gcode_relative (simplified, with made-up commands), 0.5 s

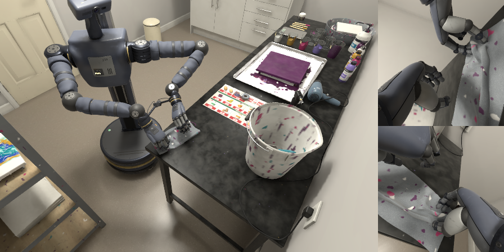R 512 295 18, -3 10 -100, 74 67 4, 30, tips 15 24 125, 24 69 126, 7 69 125, -10 40 66, -21 39 60. L 466 417 69, 47 46 -75, -88 28 -37, 36, tips 15 -21 124, 21 -72 125, 4 -72 125, -12 -73 122, -27 -75 109. Camera 1177 351 898, -66 8 -75, 12 99 0

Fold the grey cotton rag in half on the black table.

T1 G91 G1 X-3.3 Y-3.5 Z-0.7 A-0.8 B-0.3 C0.0 S51.6
T1 M100 (thumb) 0.1 -7.7 0.0
T1 M100 (index) 0.0 6.1 -1.0
T1 M100 (middle) -0.1 6.1 0.0
